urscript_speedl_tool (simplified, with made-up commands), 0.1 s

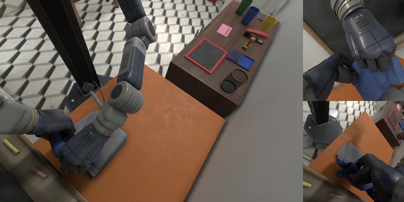R -236 452 96, -16 90 -40, 56 42 72, 4, tips 16 40 123, 19 60 126, 4 58 125, -13 55 120, -28 53 110. L -165 452 40, -32 91 -28, 56 42 72, 0, tips 19 -46 121, 16 -63 126, 4 -58 126, -12 -54 122, -27 -55 110. Camera 625, 11 88 46, 99 -12 0

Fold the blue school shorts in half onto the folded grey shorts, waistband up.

right: speedl(in_tool([0.003, -0.003, 0.001, 0.00, 0.00, 0.00]), a=5)
right: rq_move(255)
right: set_thumb([0.000, 0.000, 0.000])
right: set_index([0.000, 0.000, 0.000])
right: set_middle([0.000, 0.000, 0.000])
right: set_ring([0.000, 0.000, 0.000])
right: set_little([0.000, 0.000, 0.000])
left: speedl(in_tool([-0.003, -0.004, 0.002, 0.00, 0.00, 0.00]), a=5)
left: rq_move(255)
left: set_thumb([0.000, 0.000, 0.000])
left: set_index([0.000, 0.000, 0.000])
left: set_middle([0.000, 0.000, 0.000])
left: set_ring([0.000, 0.000, 0.000])
left: set_little([0.000, 0.000, 0.000])
